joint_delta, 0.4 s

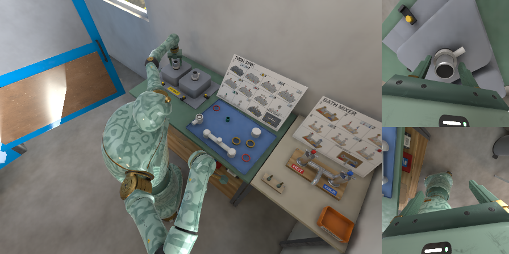R joints 137 50 -87 126 -99 123 -143, 366 -189 292, 0 0 -100, 0 -100 0, 110. L joints 98 115 -83 50 129 -113 68, 104 809 133, 1 0 -100, 100 9 0, 66. Torso joints 218. Base. Camera 367 -426 1067, -8 56 -83, 100 10 -3

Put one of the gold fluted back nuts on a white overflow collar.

R500500500500500500499500 L409526621591566412605500 B500500500
